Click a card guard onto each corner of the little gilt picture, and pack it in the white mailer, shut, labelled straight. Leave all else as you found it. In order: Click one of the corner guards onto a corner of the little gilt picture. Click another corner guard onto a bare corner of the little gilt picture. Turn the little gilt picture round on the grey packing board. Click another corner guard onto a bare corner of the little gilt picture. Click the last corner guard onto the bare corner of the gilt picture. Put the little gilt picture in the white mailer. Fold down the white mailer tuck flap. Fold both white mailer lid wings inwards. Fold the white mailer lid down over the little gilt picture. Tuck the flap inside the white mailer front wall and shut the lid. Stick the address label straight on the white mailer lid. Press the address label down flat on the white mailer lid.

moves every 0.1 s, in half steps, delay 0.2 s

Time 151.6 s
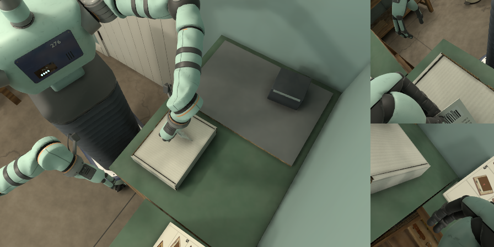C564 R424709303500600500590500457047t513510604i518569605m504569605e334688294 L480691338514591540563461567000t511467604i514459605m503458605e491629407

L489484492517490486500
L483500489524486481500
L481506488525484480500
L486506489521486481500
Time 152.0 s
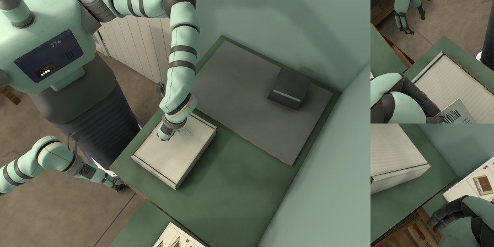C564 R424709303500600500590500457047t513510604i518569605m504569605e334688294 L479688337519583552554447565000t511467604i514459605m503458605e487625400

L491502494513492487500
hold
hold
hold
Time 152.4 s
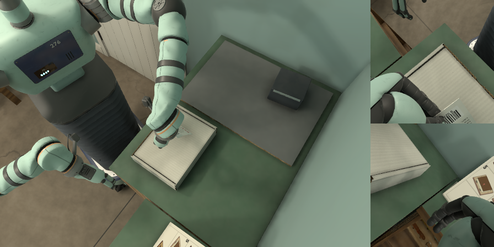C564 R423709303501600500590500457047t513510604i518569605m504569605e334688294 L477689335523575562544435562000t511467604i514459605m503458605e482624393

L499514504503494500500
L496530504506490500500
L497534503504492499500
L499532501
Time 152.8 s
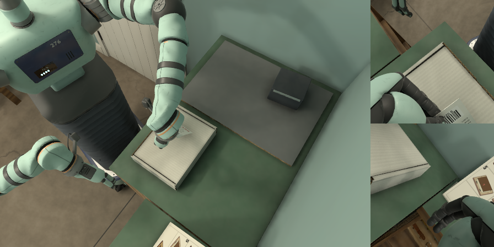C564 R424709303500600500590500457047t513510604i518569605m504569605e334688294 L477692336520574565542434562000t511467604i514459605m503458605e482626392

L494526497e494514486
L490522493
L490520490
L489522489
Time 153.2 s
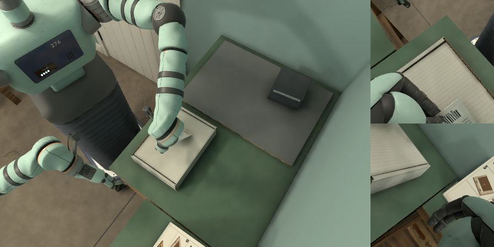C564 R424709303500600500590500457047t513510604i518569605m504569605e334688294 L476699335520573565540433562000t511467604i514459605m503458605e481629389

L491522489
L490524490t502486494i502512495
L491524492
L493524493
